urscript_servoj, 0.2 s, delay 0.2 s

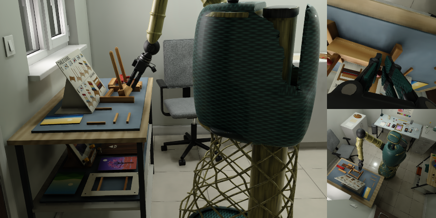R joints 146 7 -2 134 -28 17 1, 638 -223 888, 48 17 -86, -35 94 -1, 12. Torso joints 594. Base. Camera -242 1325 1347, 39 -86 -33, -92 -40 -2
servoj([2.5471, 0.1221, -0.0324, 2.3310, -0.4888, 0.3041, 0.0241])
rq_move(229)
set_torso([0.594])
set_base([0.000, 0.000, 0.0000])

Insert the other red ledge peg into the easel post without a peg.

servoj([2.5370, 0.1258, -0.0224, 2.3113, -0.4904, 0.2901, 0.0275])
rq_move(255)
set_base([0.000, 0.000, 0.0001])
